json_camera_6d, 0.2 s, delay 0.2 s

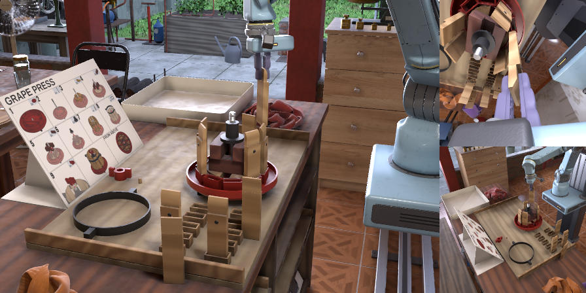R 97 -171 1283, 4 96 28, 95 -12 30, 8. Base. Camera 621, 0 -93 -37
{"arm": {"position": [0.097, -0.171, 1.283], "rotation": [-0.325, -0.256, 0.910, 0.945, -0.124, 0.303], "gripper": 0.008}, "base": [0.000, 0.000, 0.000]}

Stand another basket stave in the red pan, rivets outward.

{"arm": {"position": [0.098, -0.093, 1.313], "rotation": [-0.312, -0.258, 0.914, 0.950, -0.117, 0.291], "gripper": 0.000}, "base": [0.000, 0.000, 0.000]}
